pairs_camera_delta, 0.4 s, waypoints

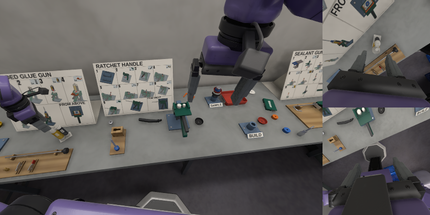R 122 -26 291, 0 65 76, 100 7 -6, 94. L -518 74 548, 0 65 76, 70 54 -46, 55. Base. Camera 607, 0 -65 -76

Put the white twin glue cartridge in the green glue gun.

L: position x=+0 y=+3 z=+3 rotation rx=+0.1 ry=-0.3 rz=-0.2 grip=-1 | base forward=+0 left=+0 turn_left=+0.0
